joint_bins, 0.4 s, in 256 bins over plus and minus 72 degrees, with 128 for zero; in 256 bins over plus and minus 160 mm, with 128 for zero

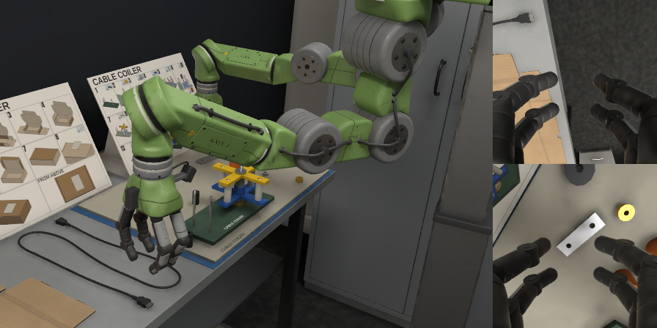R joints 1 24 53 14 144 112 -69, 627 -201 80, -1 0 -100, -85 -53 1, 43, tips 18 -31 146, 18 28 146, -18 28 146, -18 -28 146. L joints 56 -6 87 35 116 153 43, 336 565 202, 1 0 -100, -96 28 -1, 35, tips 18 25 147, 18 -25 147, -18 -25 147, -18 25 147. Torso joints 754. Base. Camera -95 1259 737, 34 -85 -41, -91 -40 7

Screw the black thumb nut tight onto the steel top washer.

138 149 105 119 135 113 89 93 128 128 128 128 128 128 128 128 128 128 128 128 128 128 128 128 128 128 128 71 128 128 128 128 128 128 128 128 128 128 128 128 128 128 128 128
